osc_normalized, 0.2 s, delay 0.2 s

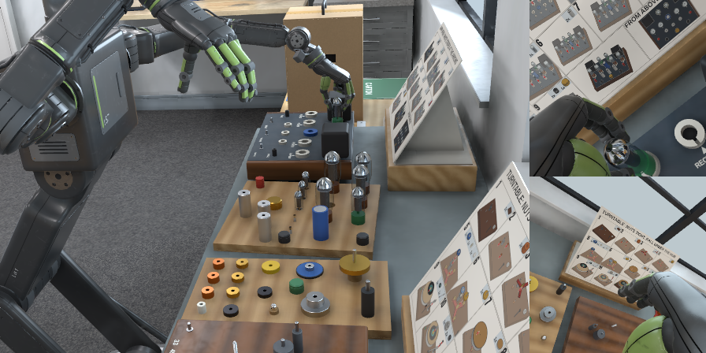R 421 -339 453, 0 0 -100, 97 -26 0, 96, tips 15 -12 123, 21 106 124, 4 106 125, -13 107 122, -28 104 102. L 568 489 133, 2 -3 -100, -100 9 -2, 21, tips 14 -28 124, 25 -65 125, 7 -63 125, -10 -43 56, -22 -42 51. Base. Camera 650 -1253 735, -16 89 -42, 99 14 -7

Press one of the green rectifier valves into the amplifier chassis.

[0.002, 0.002, 0.000, 0.000, 0.000, 0.000, -1.00, 0.000, 0.000, 0.000, 0.000, 0.000, 0.000, 0.000, 0.000, 0.000, 0.000, 0.000, 0.000, 0.000, 0.000, 0.000, 0.007, -0.001, 0.052, 0.000, 0.000, 0.000, 0.87, 0.000, 0.000, 0.000, 0.000, 0.000, 0.000, 0.000, 0.000, 0.000, 0.000, 0.000, 0.000, 0.000, 0.000, 0.000, 0.000, 0.000, 0.000]
